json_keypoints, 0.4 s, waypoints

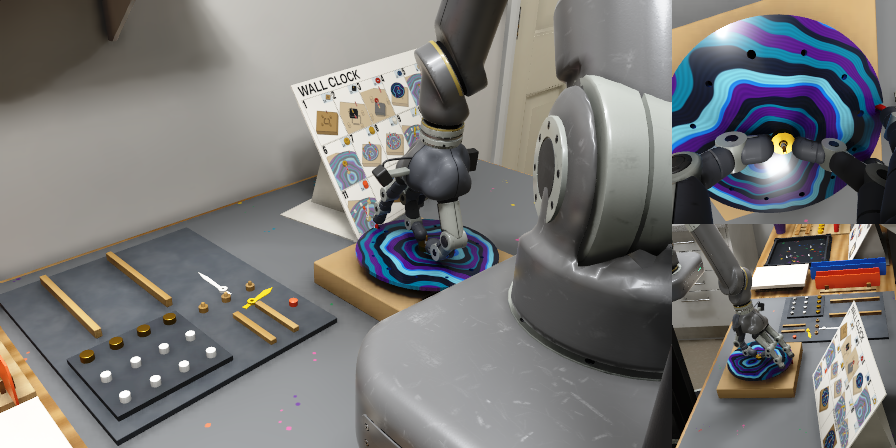R 476 -250 74, 11 -3 -99, 96 -26 11, 16, tips 0 -22 157, 30 102 173, 0 18 160, -30 100 173. Base. Camera -107 379 529, 71 -55 -44, -62 -79 -1
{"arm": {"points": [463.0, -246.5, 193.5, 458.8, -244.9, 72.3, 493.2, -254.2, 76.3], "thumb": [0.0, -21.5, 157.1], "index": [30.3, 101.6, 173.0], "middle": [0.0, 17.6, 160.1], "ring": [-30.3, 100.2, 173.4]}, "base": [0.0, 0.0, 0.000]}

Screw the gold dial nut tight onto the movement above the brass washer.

{"arm": {"points": [470.7, -239.3, 192.2, 471.2, -241.5, 71.8, 479.0, -261.0, 74.0], "thumb": [0.0, -19.7, 156.2], "index": [30.3, 101.0, 173.3], "middle": [0.0, 13.0, 158.2], "ring": [-30.3, 99.5, 173.7]}}
